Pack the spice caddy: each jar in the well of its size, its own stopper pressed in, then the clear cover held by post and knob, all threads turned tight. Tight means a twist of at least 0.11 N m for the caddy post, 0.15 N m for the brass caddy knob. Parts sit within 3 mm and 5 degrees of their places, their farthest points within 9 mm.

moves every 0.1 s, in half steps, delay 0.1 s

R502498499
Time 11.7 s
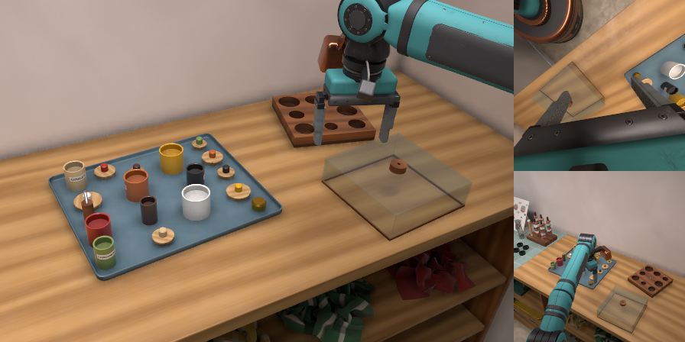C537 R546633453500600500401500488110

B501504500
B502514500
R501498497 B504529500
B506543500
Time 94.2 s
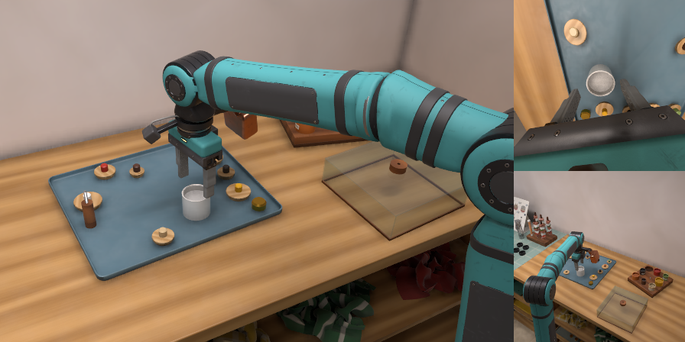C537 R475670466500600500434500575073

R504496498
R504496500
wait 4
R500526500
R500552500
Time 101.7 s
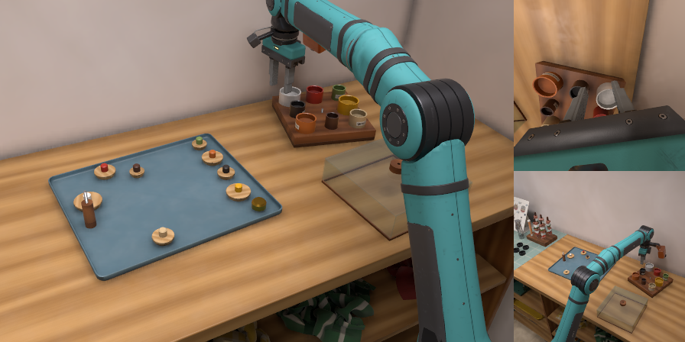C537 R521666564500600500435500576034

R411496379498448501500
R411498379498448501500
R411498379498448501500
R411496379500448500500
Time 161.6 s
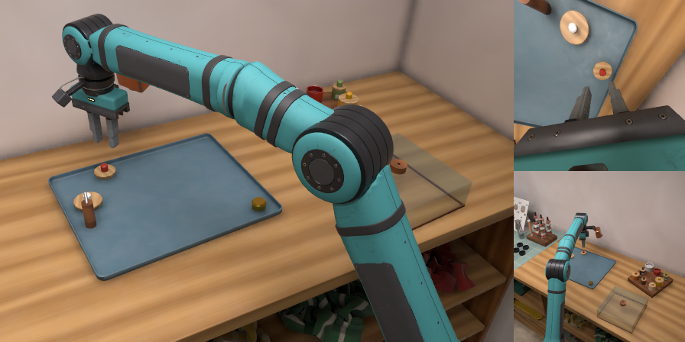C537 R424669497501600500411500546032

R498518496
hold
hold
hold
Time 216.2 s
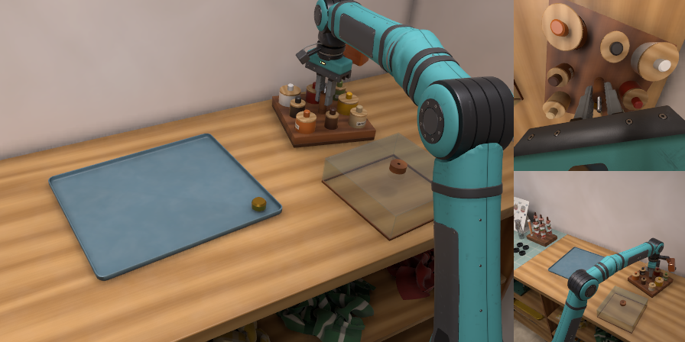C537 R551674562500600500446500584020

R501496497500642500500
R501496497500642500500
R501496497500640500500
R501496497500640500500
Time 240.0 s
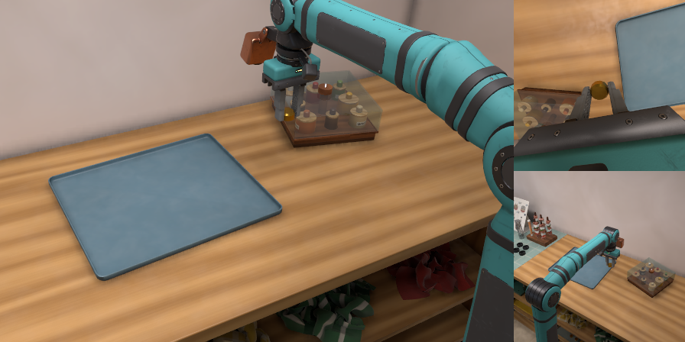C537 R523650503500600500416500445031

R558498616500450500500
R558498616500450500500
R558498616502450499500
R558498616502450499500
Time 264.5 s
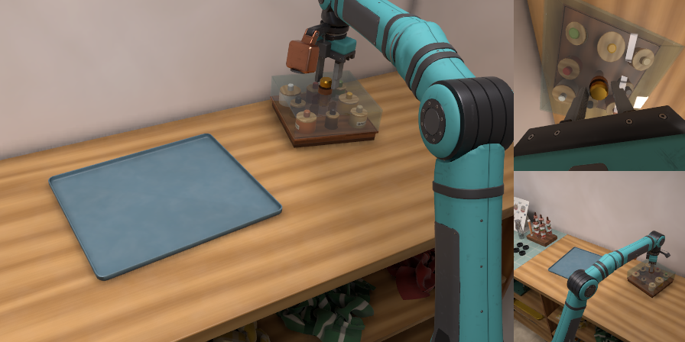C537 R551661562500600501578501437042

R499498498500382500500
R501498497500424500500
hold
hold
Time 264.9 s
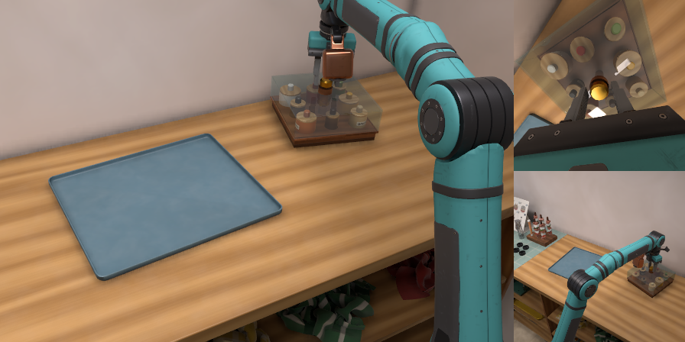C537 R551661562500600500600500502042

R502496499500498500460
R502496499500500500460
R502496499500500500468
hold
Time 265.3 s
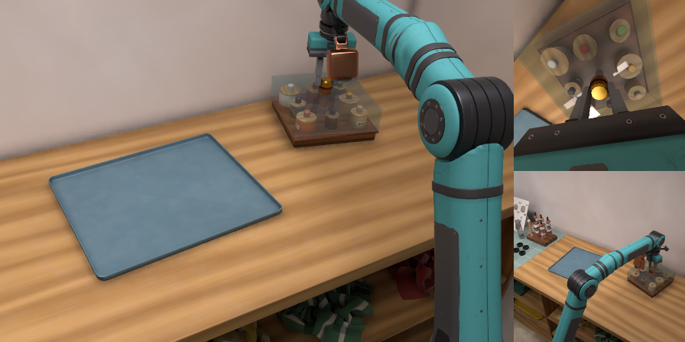C537 R551661562500600500600500505031

R502496499500524500500
R502496499500566500500
R502496499500606500500
R502496499500630500500
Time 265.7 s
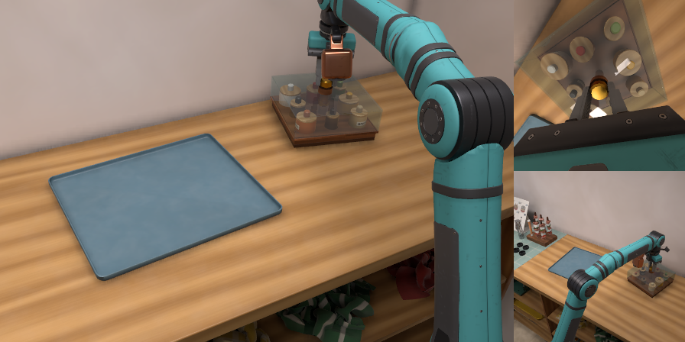C537 R551661562500600500598500478031

R502496499500640500500
R502496499500642500500
R504496498500642500500
R504496498500642500500
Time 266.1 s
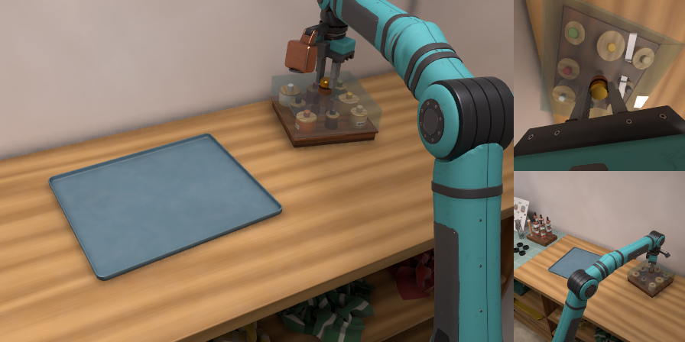C537 R551661562500600500555500416031

R504496498500642500500
R504496498500644500500
R504496498500644500500
R504496498500644500500
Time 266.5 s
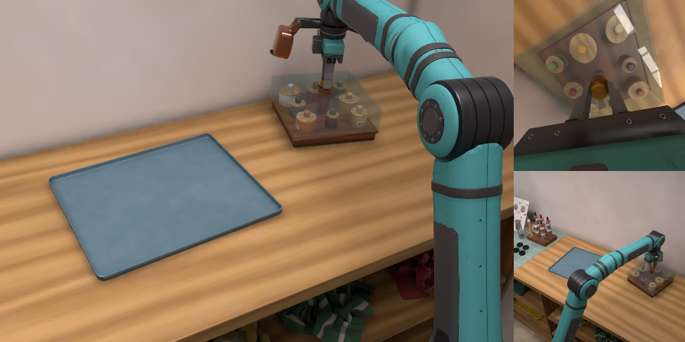C537 R551661562500600500489500401031

R504496498500642500500
R504496498500642500500
R504496498500642500500
R502496499500644500500
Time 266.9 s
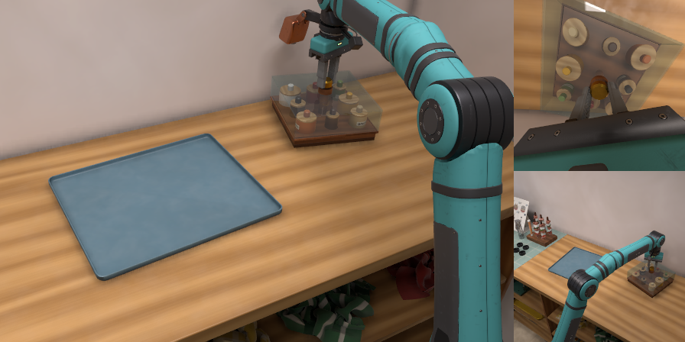C537 R551661562500600500416500445031

R502496499500644500500
R502496499500644500500
R504496498502642499500
R504496498502640499500
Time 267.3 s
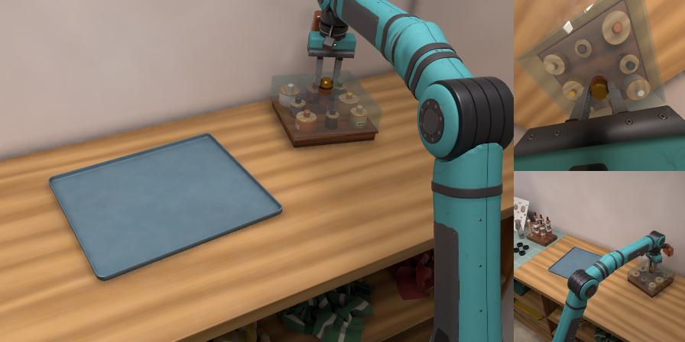C537 R551661562500600500401500512031

R504496498500640500500
R502496499500640500500
R502496499500642500500
R501496497500642500500
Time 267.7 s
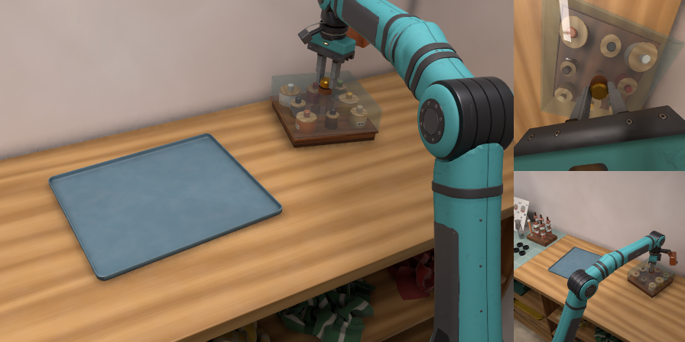C537 R551661562500600500446500584031

R502496499500642500500
R502496499500642500500
R502496499500640500500
R502496499500640500500
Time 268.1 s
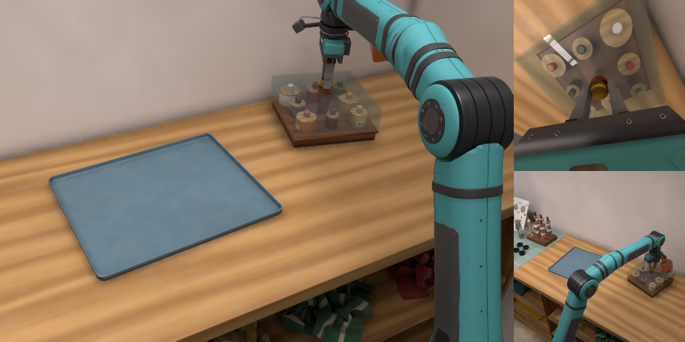C537 R551661562500600500512500599031

R502496499500640500500
R502496499500642500500
R502496499500618500500
R502494499500576500500
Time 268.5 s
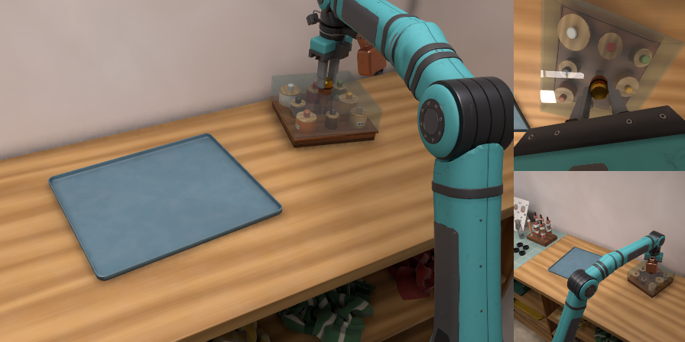C537 R551661562500600500579500562031

R502494499500536500500
hold
hold
hold
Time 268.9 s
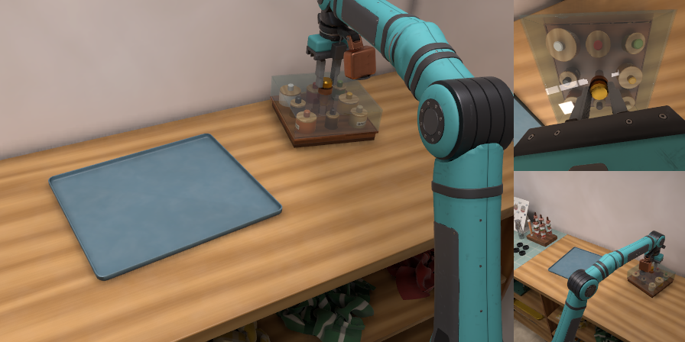C537 R551661562500600500591500541031

R502494499500500500512
hold
hold
R501498497500498500500
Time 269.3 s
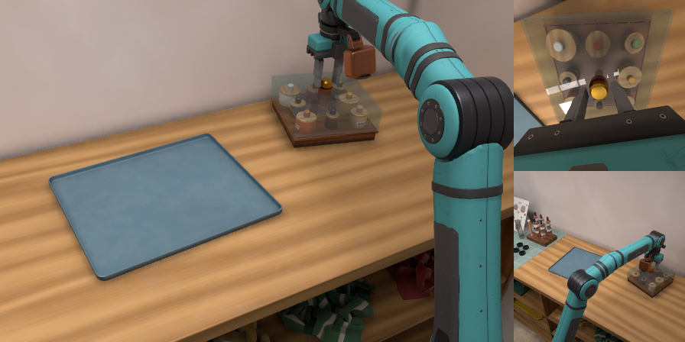C537 R551661562500600500591500541043

R501498497500492500500
R501498497500454500500
R501498497500412500500
R501498497500378500500
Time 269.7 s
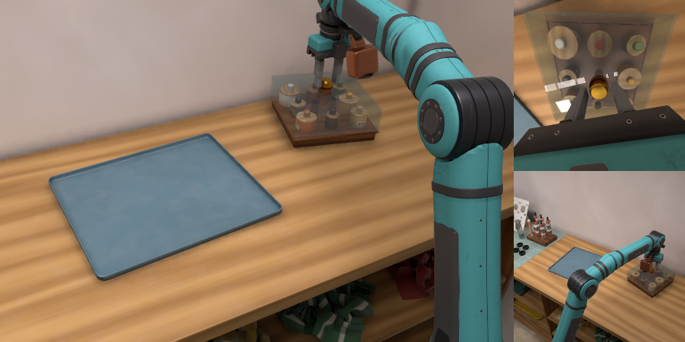C537 R551661562500600500586500551043

R501498497500362500500
R502498499500358500500
R502498499500356500500
R502498499500356500500
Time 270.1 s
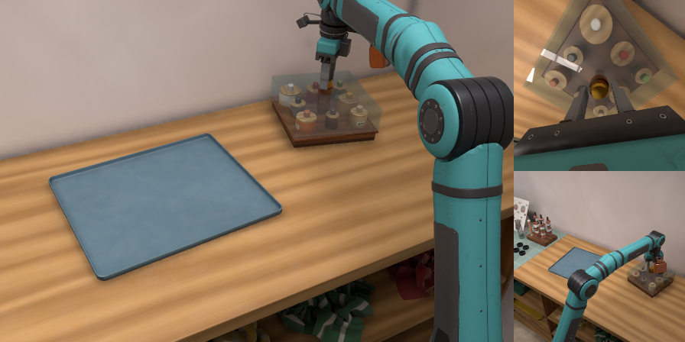C537 R551661562500600499528500596043

R501496497501356502500
R501496497501358502500
R501496497503358501500
R501498497503358501500
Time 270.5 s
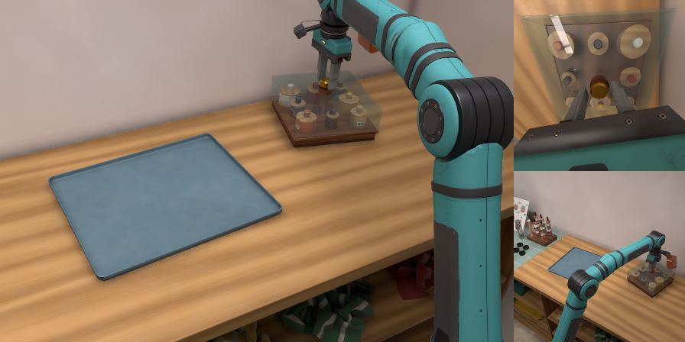C537 R551661562500600499451501587043

R501498497502356499500
R501498497500356500500
R502498499500356500500
R502498499500356500500
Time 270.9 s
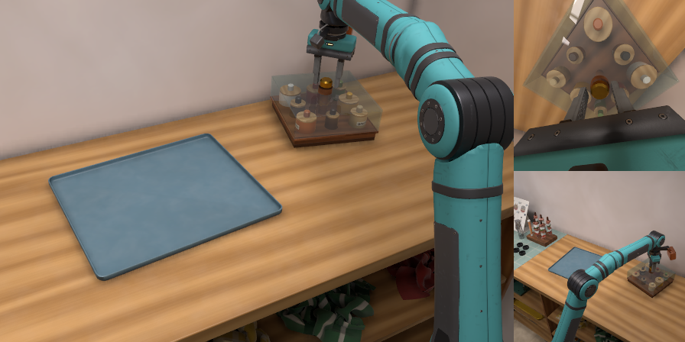C537 R551661562500600500401500516043

R502496499500356500500
R501496497500356500500
R501496497500358500500
R501498497501358502500
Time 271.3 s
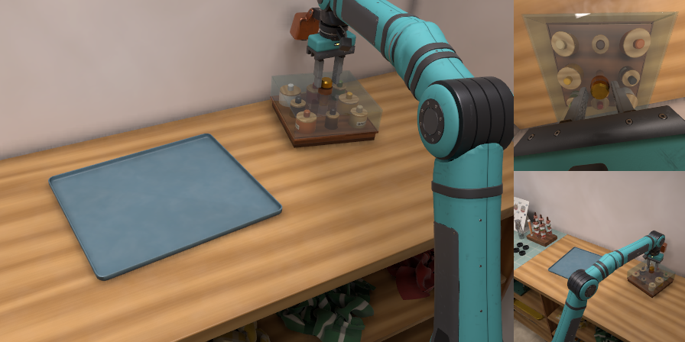C537 R551661562501600500415501448043

R501498497499358503500
R502498499498356501500
R502496499500356500500
R500498500500356500500
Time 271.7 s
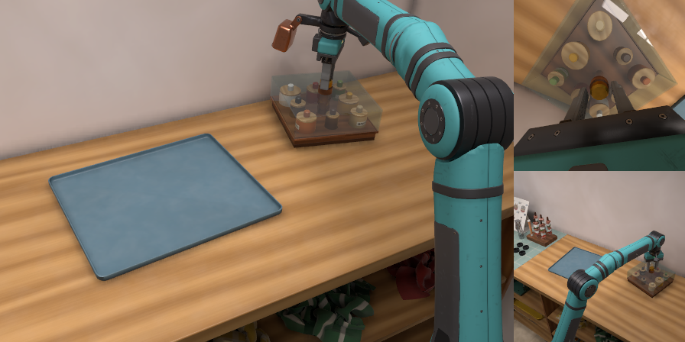C537 R551661562500600500477500403043

R501496497500356500500
R501498497500356500500
R501498497500358500500
R501498497500358500500
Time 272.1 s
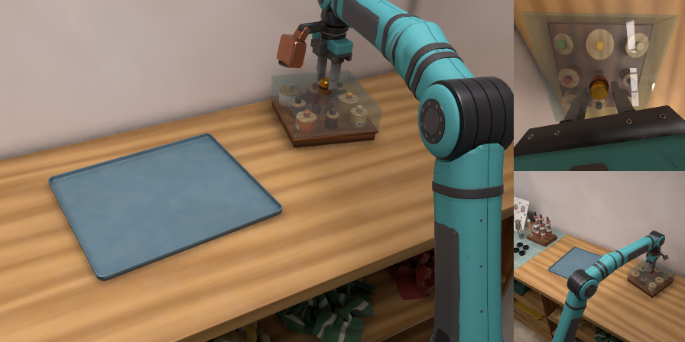C537 R551661562500600500554500416043

R502496499499364498500
R502496499499400498500
hold
hold
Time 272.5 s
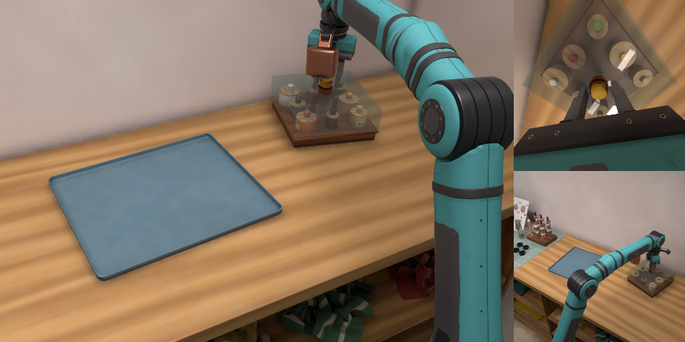C537 R551661562500600500595500469043

R501498497500496500460
R501498497500500500460
R501498497500500500464
hold
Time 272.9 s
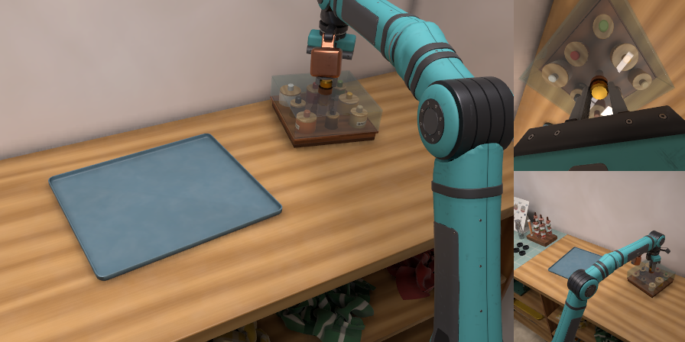C537 R551661562500600500597500474031

R501498497500508500500
R501498497500542500500
R501498497500584500500
R502498499500618500500
R502498499500632500500
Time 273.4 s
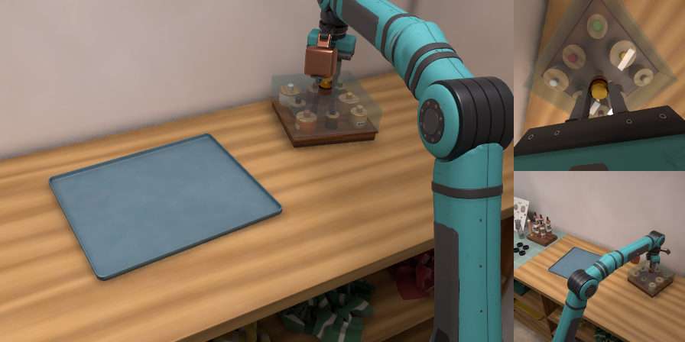C537 R551661562500600500587500450031

R502498499500636500500
R501498497501638502500
R501498497500638500500
R501498497500638500500
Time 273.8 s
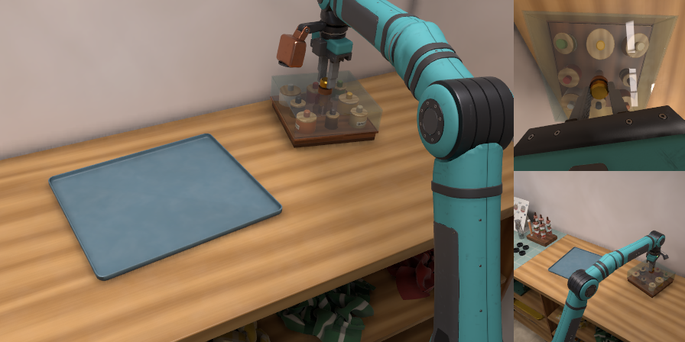C537 R551661562500600500538500407031

R502498499500638500500
R502498499502638499500
R502498499502638499500
R502498499502638499500
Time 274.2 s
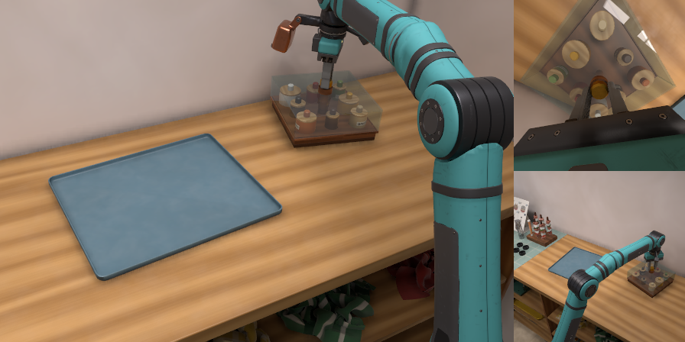C537 R551661562500600500454500411031

R502498499502638499500
R502498499502638499500
R502498499502638499500
R502498499502638499500
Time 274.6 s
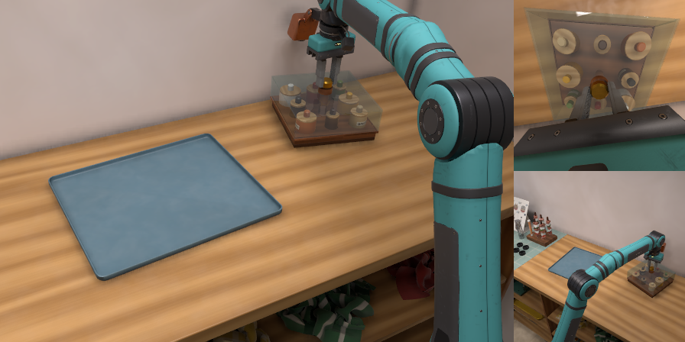C537 R551661562500600500409500459031

R502498499500638500500
R502496499500638500500
R502496499500638500500
R502496499500638500500
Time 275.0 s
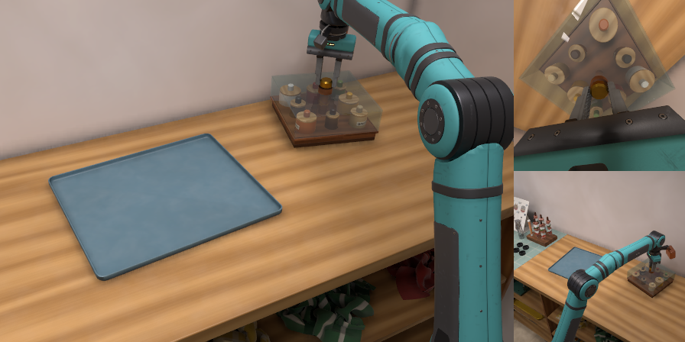C537 R551661562500600500406500534031

R502496499499638498500
R501496497499638498500
R501496497499638498500
R501498497500640500500
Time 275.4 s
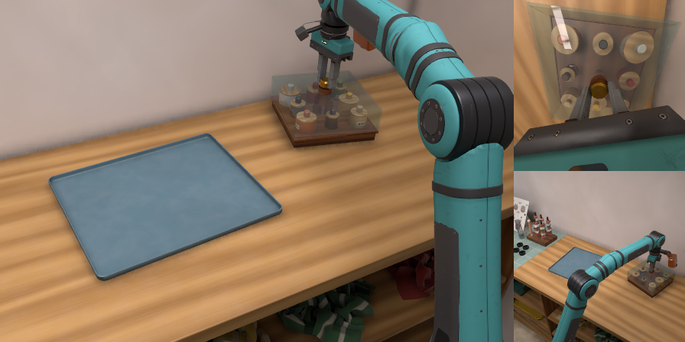C537 R551661562500600500455500590032

R501498497500640500500
R501498497500634500500
R502498499500596500500
R502498499500556500500
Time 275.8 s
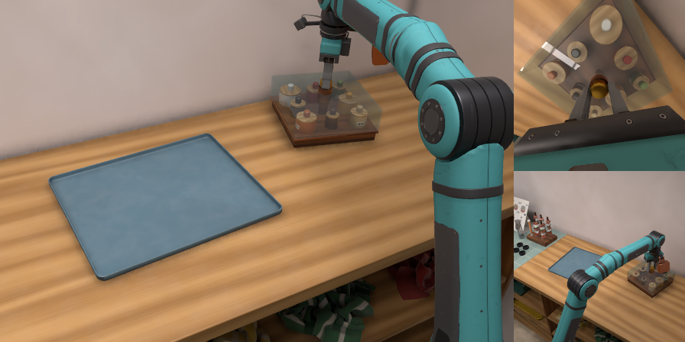C537 R551661562500600500530500596032

hold
hold
hold
hold
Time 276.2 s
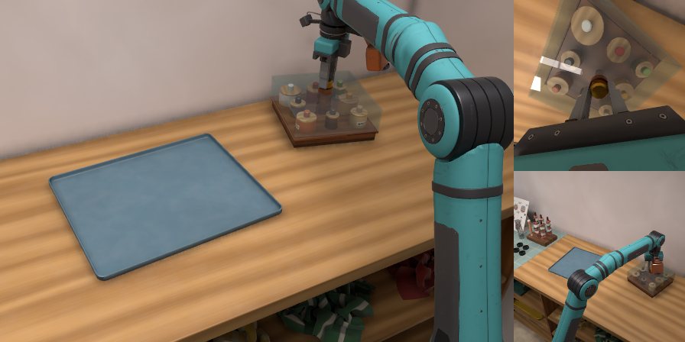C537 R551661562500600500551500586031

R500498500500502500513
hold
hold
R501496497
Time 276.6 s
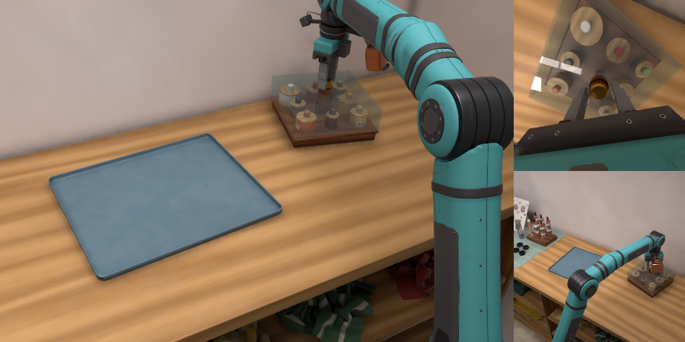C537 R551661563500600500552500585044

R501484497
R501464497
R503434492
R504404485
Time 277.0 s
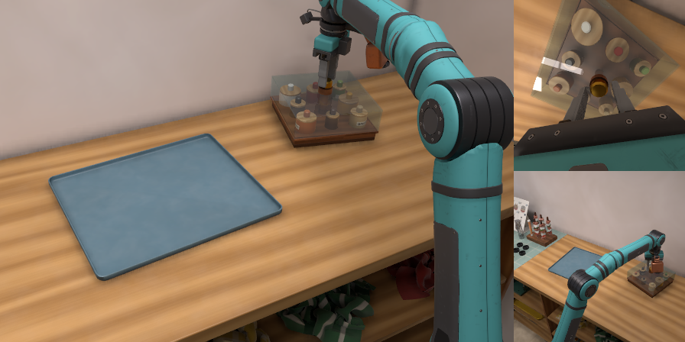C537 R551658562500600500552500585044

R509392464
R515398436
R518422420
R519450417
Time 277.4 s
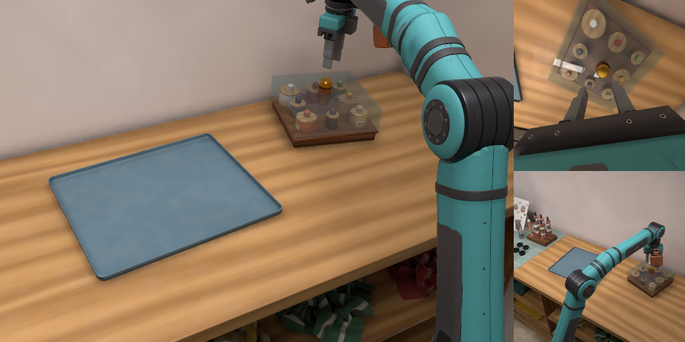C537 R553641555500600500552500585044

R516474434
R513490453
R508496471
hold
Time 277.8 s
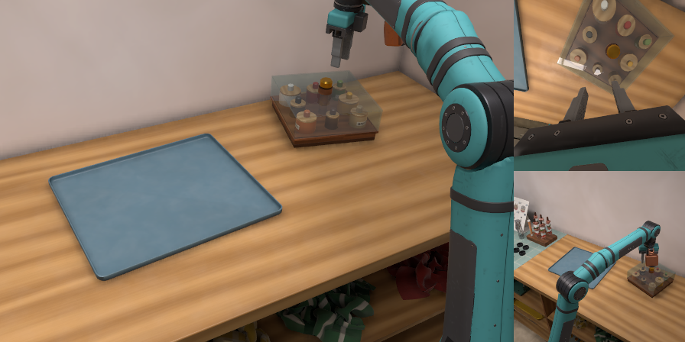C537 R555638546500600500552500585044

hold
hold
hold
hold
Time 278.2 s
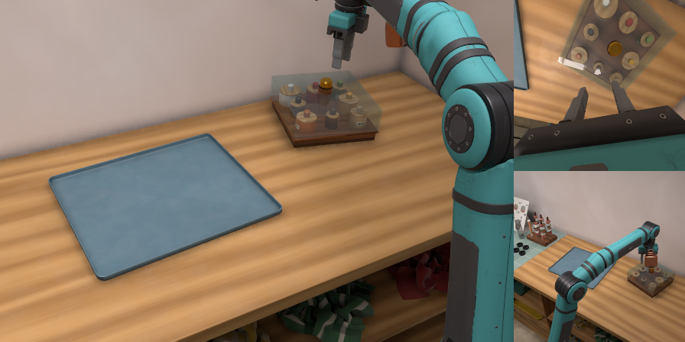C537 R555639545500600500552500585044

hold
hold
hold
hold
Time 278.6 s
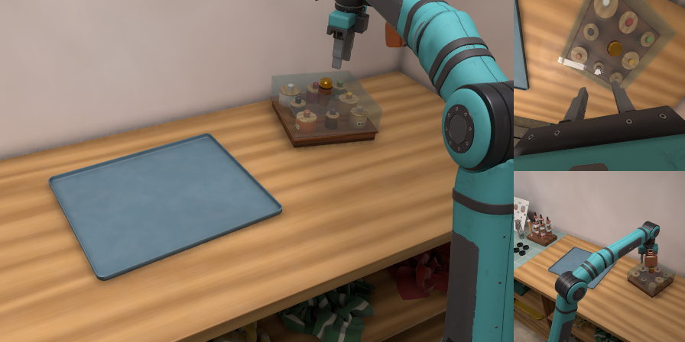C537 R555638545500600500552500585044

hold
hold
hold
hold
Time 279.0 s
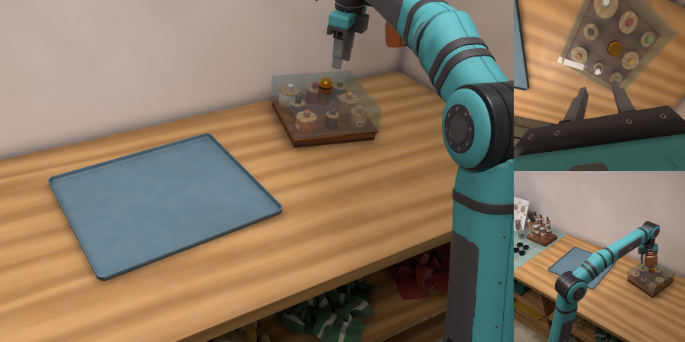C537 R555638545500600500552500585044

done
